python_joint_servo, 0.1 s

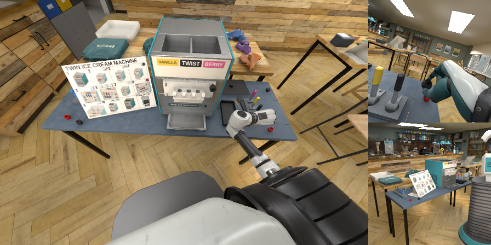R joints -4 36 92 -43 -99 118, 318 -614 828, 8 -72 -69, -37 -67 65, 14, tips 15 26 124, 15 65 125, 6 45 62, -10 43 56, -22 42 51. Torso joints 278. Base. Head -20 52. Camera 104 -31 1364, 51 -21 -83, -34 -94 3
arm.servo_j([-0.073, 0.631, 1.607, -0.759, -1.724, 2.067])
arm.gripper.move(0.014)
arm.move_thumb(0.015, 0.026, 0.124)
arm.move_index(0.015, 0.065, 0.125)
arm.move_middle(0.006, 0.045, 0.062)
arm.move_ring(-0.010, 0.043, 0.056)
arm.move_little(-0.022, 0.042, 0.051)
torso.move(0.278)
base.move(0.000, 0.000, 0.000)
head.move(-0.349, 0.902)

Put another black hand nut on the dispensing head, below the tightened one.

arm.servo_j([-0.168, 0.540, 1.682, -1.065, -1.572, 2.065])
arm.gripper.move(0.000)
arm.move_thumb(0.016, 0.036, 0.121)
arm.move_index(0.017, 0.054, 0.122)
arm.move_ring(-0.010, 0.044, 0.055)
arm.move_little(-0.021, 0.041, 0.051)
